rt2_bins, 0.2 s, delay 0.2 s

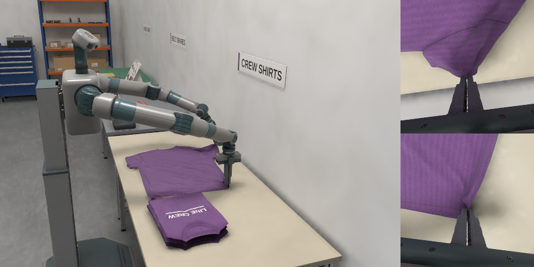R 758 -290 833, 0 0 -100, 100 0 0, 4. L 875 182 873, 42 0 -91, 0 100 0, 4. Base. Camera 14 -1979 1750, 31 89 -33, 95 -32 1

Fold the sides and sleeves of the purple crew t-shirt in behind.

0 123 128 133 128 128 128 244 119 128 140 127 136 128 254 128 128 128
